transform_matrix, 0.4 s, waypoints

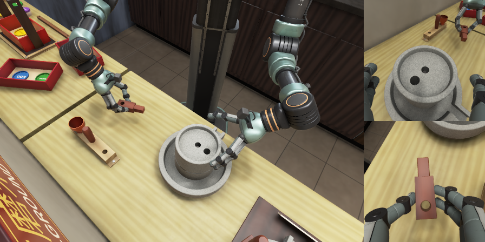R 376 -287 879, 4 50 -87, 100 -9 -1, 24, tips 0 -19 145, 12 22 147, -12 22 147. L 518 39 965, 13 -80 -59, -99 -16 -1, 126, tips 0 83 141, 12 -82 142, -12 -82 142. Base. Camera 849 -16 1491, -58 -7 -81, -17 99 4
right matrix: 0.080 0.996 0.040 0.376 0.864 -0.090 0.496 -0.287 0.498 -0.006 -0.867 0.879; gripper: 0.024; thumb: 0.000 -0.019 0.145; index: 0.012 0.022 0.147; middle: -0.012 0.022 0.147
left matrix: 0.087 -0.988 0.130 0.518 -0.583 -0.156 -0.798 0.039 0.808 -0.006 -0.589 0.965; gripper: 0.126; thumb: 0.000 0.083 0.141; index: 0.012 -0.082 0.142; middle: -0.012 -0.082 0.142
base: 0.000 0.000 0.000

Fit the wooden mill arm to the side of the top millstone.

right matrix: 0.197 0.973 0.118 0.406 0.846 -0.230 0.481 -0.274 0.495 0.005 -0.869 0.887; gripper: 0.010; thumb: 0.000 0.004 0.135; index: 0.012 0.002 0.140; middle: -0.012 0.002 0.140
left matrix: 0.084 -0.988 0.129 0.518 -0.579 -0.154 -0.801 0.038 0.811 -0.007 -0.585 0.965
base: 0.001 0.000 0.000
